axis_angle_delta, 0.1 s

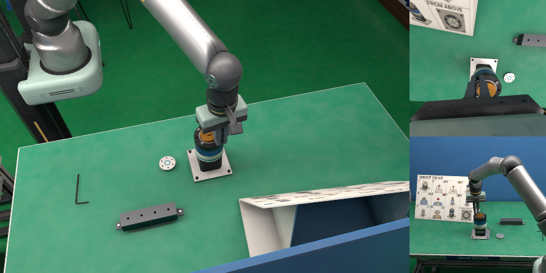R 438 -468 146, 0 0 -100, -99 -16 0, 7. Camera 291 -962 827, 13 60 -79, 97 -23 -2

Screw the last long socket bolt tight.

position: 0.1 0.0 0.0; rotation: 0.00 0.00 1.00 11.5; gripper: 2.2
